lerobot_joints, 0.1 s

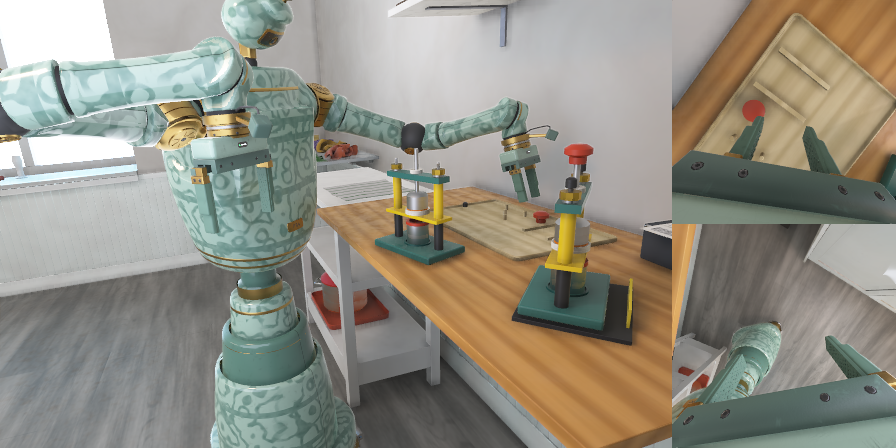R joints 136 81 -118 134 -116 114 -165, 327 -335 1080, 1 0 -100, 0 -100 0, 110. L joints 63 40 -38 69 90 -107 -149, 621 373 969, 28 -8 -96, -27 -96 0, 55. Torso joints 348. Base. Camera 811 -784 1241, -54 79 -28, 83 55 -7
{"right_j1.pos": 135.9, "right_j2.pos": 80.9, "right_j3.pos": -118.4, "right_j4.pos": 134.5, "right_j5.pos": -116.1, "right_j6.pos": 113.9, "right_j7.pos": -165.2, "right_grip.pos": 100, "left_j1.pos": 63.0, "left_j2.pos": 40.0, "left_j3.pos": -38.1, "left_j4.pos": 69.2, "left_j5.pos": 90.4, "left_j6.pos": -107.1, "left_j7.pos": -148.9, "left_grip.pos": 50, "t1.pos": 348.4, "forward.pos": 0.0, "left.pos": 0.0, "turn_left.pos": 0.0}

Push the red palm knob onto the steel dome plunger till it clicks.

{"right_j1.pos": 135.9, "right_j2.pos": 80.9, "right_j3.pos": -118.4, "right_j4.pos": 134.5, "right_j5.pos": -116.1, "right_j6.pos": 113.9, "right_j7.pos": -165.2, "right_grip.pos": 100, "left_j1.pos": 62.9, "left_j2.pos": 39.5, "left_j3.pos": -37.5, "left_j4.pos": 64.1, "left_j5.pos": 84.3, "left_j6.pos": -101.1, "left_j7.pos": -147.0, "left_grip.pos": 50, "t1.pos": 348.5, "forward.pos": 0.0, "left.pos": -0.1, "turn_left.pos": 0.0}
